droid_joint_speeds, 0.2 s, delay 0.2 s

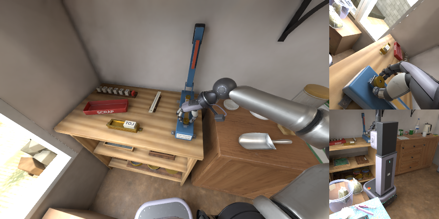R joints 140 68 51 116 -52 -58 -34, 426 -144 897, 0 0 -100, 35 93 0, 29, tips 13 18 104, 20 58 105, 5 60 105, -9 36 47. Torso joints 608. Base. Head -7 46. Camera 131 -12 1282, 69 -8 -72, -12 -99 0

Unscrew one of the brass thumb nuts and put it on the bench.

[0.52, -0.24, -0.38, 0.58, -1.48, -0.15, 3.05, 0.59, 0.000, 0.006, 0.003, 0.000, 0.000, 0.000, 0.000, 0.000, 0.000, 0.000, -0.001, 0.015, 0.000, 0.000, 0.000, 0.00, 0.00, 0.00]
